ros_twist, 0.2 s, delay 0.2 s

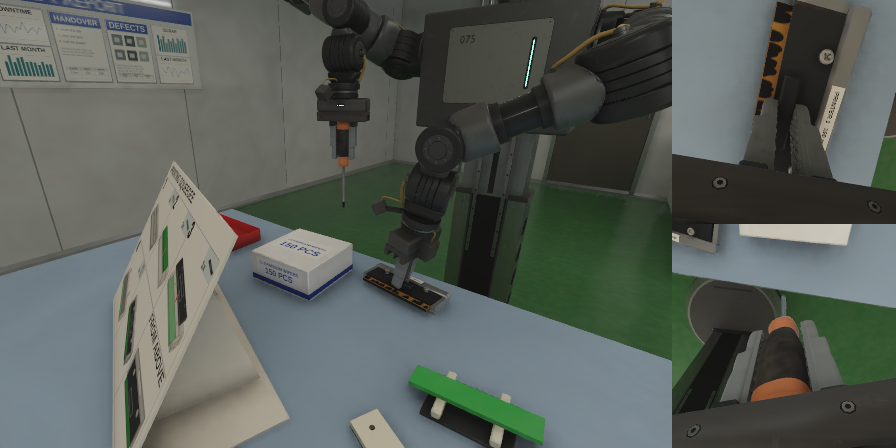R 386 -235 257, 0 0 -100, 34 -94 -1, 29. L 470 -26 36, -4 -22 -98, -99 17 0, 13. Base. Camera 1035 232 392, -75 -56 -36, -60 80 0

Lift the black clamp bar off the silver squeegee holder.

right_twist: {linear: {x: 0.000, y: 0.000, z: 0.000}, angular: {x: 0.00, y: 0.00, z: 0.00}}
right_gripper: {position: 0.000}
left_twist: {linear: {x: 0.000, y: 0.000, z: 0.042}, angular: {x: 0.00, y: 0.00, z: 0.00}}
left_gripper: {position: 0.000}
cmd_vel: {linear: {x: 0.000, y: 0.000}, angular: {z: 0.00}}
